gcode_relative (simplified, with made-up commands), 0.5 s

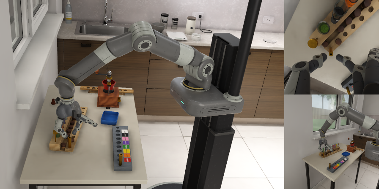R 675 -42 101, -5 -2 -100, -93 -36 6, 27, tips 0 -26 176, 30 116 164, 0 24 178, -30 125 157. Base. Camera 887 1380 1059, -33 -83 -45, -94 33 9

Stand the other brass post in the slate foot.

G91 G1 X0.2 Y-1.9 Z-18.7 A0.0 B0.0 C0.0 S26.5
M100 (index) 0.0 2.1 -0.9
